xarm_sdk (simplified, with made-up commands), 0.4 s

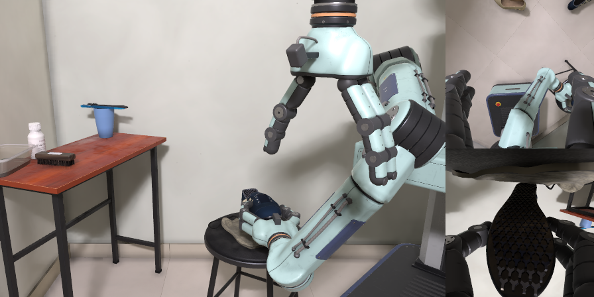R 336 -424 508, -64 -76 1, 76 -64 2, 74, tips 0 -52 177, 15 48 179, -15 42 177. L 638 -90 802, 0 0 -100, 0 -100 0, 152, tips 0 92 177, 15 -91 178, -15 -91 178. Camera 1125 185 956, -69 -68 -26, -70 71 1
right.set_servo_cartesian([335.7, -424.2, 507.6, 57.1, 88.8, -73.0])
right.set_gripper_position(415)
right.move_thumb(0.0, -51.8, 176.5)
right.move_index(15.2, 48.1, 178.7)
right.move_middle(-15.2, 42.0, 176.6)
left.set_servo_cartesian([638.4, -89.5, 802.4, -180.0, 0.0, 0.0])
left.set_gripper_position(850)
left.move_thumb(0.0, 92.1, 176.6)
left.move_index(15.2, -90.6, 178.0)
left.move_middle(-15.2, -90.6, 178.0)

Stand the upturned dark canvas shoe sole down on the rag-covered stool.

right.set_servo_cartesian([344.6, -415.1, 474.5, 87.6, 89.0, -42.5])
right.set_gripper_position(331)
right.move_thumb(0.0, -29.5, 173.4)
right.move_index(15.2, 30.0, 176.0)
right.move_middle(-15.2, 29.1, 175.2)
left.set_servo_cartesian([638.4, -89.8, 802.4, -180.0, 0.0, 0.0])
